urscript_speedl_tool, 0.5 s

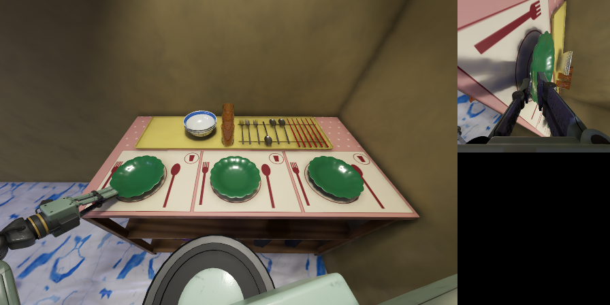R -415 489 254, 45 45 77, 23 -89 39, 12. Base. Head -14 47. Camera 532, 0 73 68, 100 0 0

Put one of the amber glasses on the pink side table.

speedl(in_tool([-0.001, 0.047, -0.059, 0.00, 0.00, 0.00]), a=5)
rq_move(229)
set_base([0.000, 0.000, 0.000])
set_head([0.00, 0.00])
